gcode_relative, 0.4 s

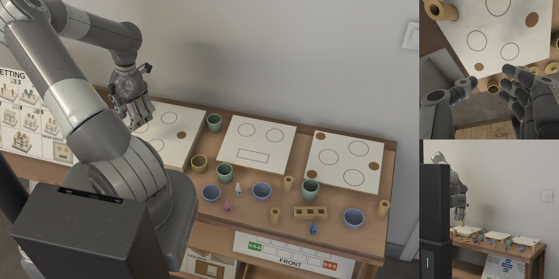R 503 240 178, -18 7 -98, -44 -90 2, 44, tips 0 -35 176, 30 33 178, 0 33 178, -30 33 178. Camera -404 -336 1302, 60 21 -77, 25 -97 -7

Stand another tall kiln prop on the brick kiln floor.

G91 G1 X-91.0 Y-24.5 Z-20.3 A4.7 B6.4 C-2.0 S44.6
